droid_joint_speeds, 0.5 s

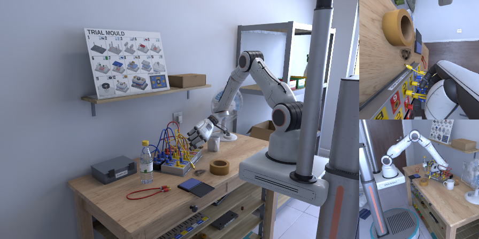R joints 26 47 97 -96 -86 -1, 634 -37 92, 62 42 -67, -56 83 0, 19, tips 24 38 155, 24 95 157, 8 62 106, -14 57 94, -30 56 84. Torso joints 554. Base. Camera -319 1084 641, 66 -71 -25, -74 -68 0

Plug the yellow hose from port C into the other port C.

[0.19, -0.39, 0.22, -0.07, -0.25, 0.17, 0.85, 0.000, 0.000, 0.000, 0.000, 0.000, 0.000, 0.000, 0.000, 0.000, 0.000, 0.000, 0.000, 0.000, 0.000, 0.000, 0.000, 0.000, 0.000, 0.000]
